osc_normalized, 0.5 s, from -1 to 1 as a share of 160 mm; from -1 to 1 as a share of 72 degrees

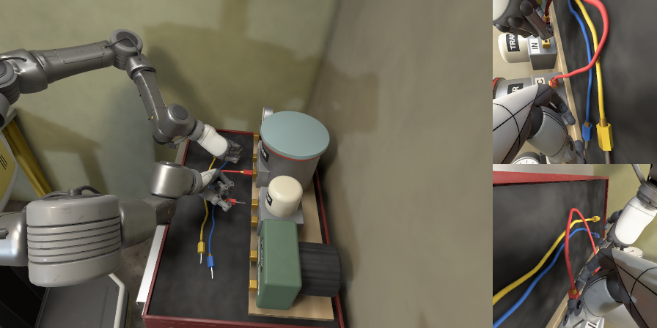R 700 -8 45, 74 -29 -61, 20 96 -21, 3, tips 18 38 122, 19 64 123, 7 49 66, -11 47 59. L 727 218 32, 63 50 -59, -58 81 7, 15, tips 16 -28 122, 18 -73 123, 7 -47 80, -11 -43 71. Base. Camera 602 -544 759, 16 68 -71, 99 -13 10

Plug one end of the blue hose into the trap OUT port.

[0.071, -0.012, -0.004, 0.001, -0.014, 0.001, 1.00, 0.000, 0.000, 0.000, 0.000, 0.000, 0.000, 0.000, 0.000, 0.000, 0.000, 0.000, 0.000, 0.000, 0.000, 0.000, 0.000, 0.000, 0.000, 0.70, 0.000, 0.000, 0.000, 0.000, 0.000, 0.000, 0.000, 0.000, 0.000, 0.000, 0.000, 0.000, 0.000, 0.000, 0.000]
